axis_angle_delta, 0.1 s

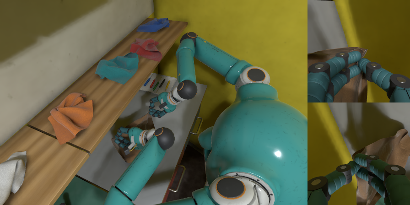R 425 -68 1025, 66 1 -75, -71 31 -63, 0, tips 0 -8 146, 12 2 147, -12 4 147. L 490 123 1029, 87 0 -49, 47 -29 83, 0, tips 0 8 146, 12 -5 147, -12 -3 148. Base. Camera 141 428 1659, 34 -61 -71, -91 -42 -7

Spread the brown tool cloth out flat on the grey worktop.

right position: 2.3 -0.8 1.1; rotation: -0.44 -0.82 0.38 8.0; gripper: 0.0; thumb: 0.0 0.8 -0.3; index: 0.0 -0.7 -0.3; middle: 0.0 -0.8 -0.3
left position: 0.7 -0.4 1.1; rotation: -0.72 -0.59 0.37 5.4; thumb: 0.0 -0.9 -0.4; index: 0.0 0.7 -0.3; middle: 0.0 0.8 -0.4
base: 0.0 0.0 0.0
